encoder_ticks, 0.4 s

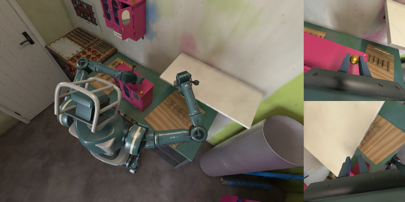R joints 119 66 -87 103 94 -96 -79, 473 -338 466, 42 0 -91, -82 -44 -37, 22. L joints 106 15 -87 108 62 -84 -96, 489 -42 405, 70 -16 -70, -20 -98 2, 25. Torso joints 494. Base. Camera -138 -344 1234, 48 16 -86, 36 -93 3
3407,2801,1052,3224,3114,954,1152,22,3258,2222,1054,3276,2753,1088,952,25,494,0,0,2048

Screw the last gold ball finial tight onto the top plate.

3407,2800,1053,3224,3114,954,1153,22,3205,2109,1009,3118,2654,1203,888,20,494,0,0,2048
